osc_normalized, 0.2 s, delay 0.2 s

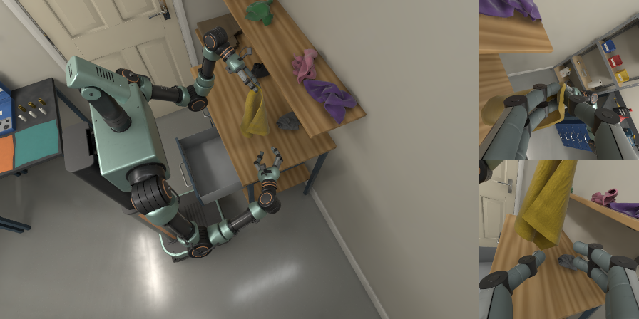R 520 -122 1100, 37 91 -17, 89 -29 37, 37, tips 0 -27 146, 12 26 147, -12 26 146. L 539 62 1308, 36 -78 -51, -42 -62 66, 0, tips 0 10 146, 12 -7 148, -12 -4 147. Base. Camera 277 -608 2148, 10 43 -90, 93 -35 -6

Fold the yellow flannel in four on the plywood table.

[0.000, 0.000, 0.000, 0.000, 0.000, 0.000, 0.41, 0.000, 0.000, 0.000, 0.000, 0.000, 0.000, 0.000, 0.000, 0.000, 0.013, -0.007, -0.014, -0.058, 0.156, 0.095, 1.00, 0.000, 0.000, 0.000, 0.000, 0.000, 0.000, 0.000, 0.000, 0.000, 0.000, 0.000, 0.000]
